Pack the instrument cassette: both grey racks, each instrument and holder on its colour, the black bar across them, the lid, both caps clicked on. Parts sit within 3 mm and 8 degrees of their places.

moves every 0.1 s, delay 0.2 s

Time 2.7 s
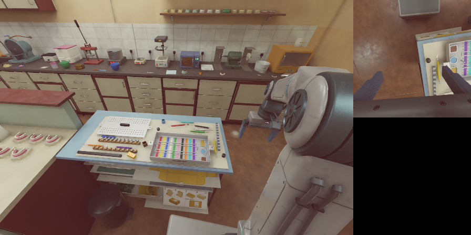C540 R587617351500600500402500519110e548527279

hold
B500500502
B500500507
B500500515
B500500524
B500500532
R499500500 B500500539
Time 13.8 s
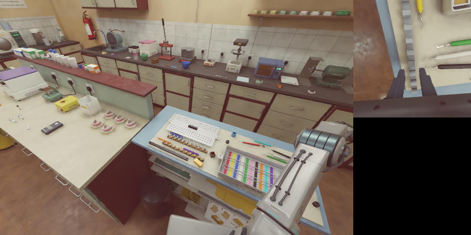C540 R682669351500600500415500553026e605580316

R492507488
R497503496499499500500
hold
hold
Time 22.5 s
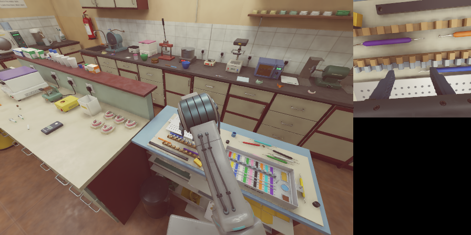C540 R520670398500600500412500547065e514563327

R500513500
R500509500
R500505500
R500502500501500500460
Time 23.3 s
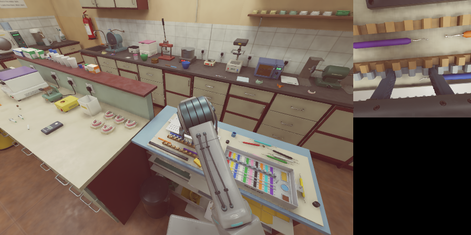C540 R520678399500600500412500547062e514566329

R500493500
R500485500
R500475500
R501469499
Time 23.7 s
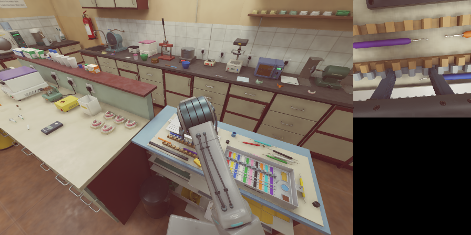C540 R520676398500600500412500547062e514564328

R507467495
R515470489
R527479481
R536488473
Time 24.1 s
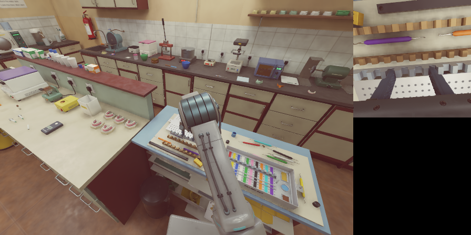C540 R522664397500600500412500547062e516557322

R545494466e518477483
R551495462
R554496460
R555497460
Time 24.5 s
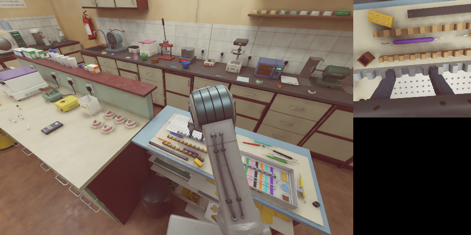C540 R536660386500600500412500547062e524548315

R554498460
R553499460
R553500460
R554502460
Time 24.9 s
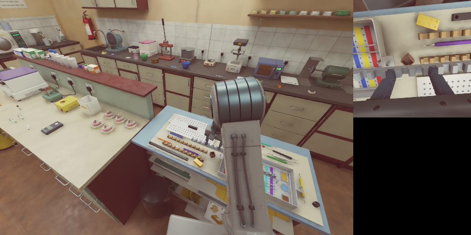C540 R558659369500600500412500547062e535540308

R555503460
R553504460
R548504464
R541506469e519500497
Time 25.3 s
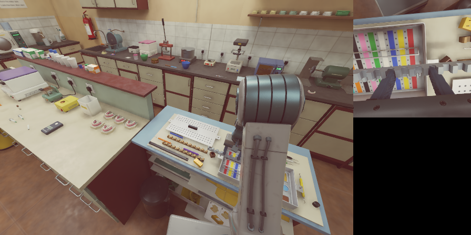C540 R580660353500600500412500547062e546537303

R532514477e516505505
R522522484
R511527492
R504526497
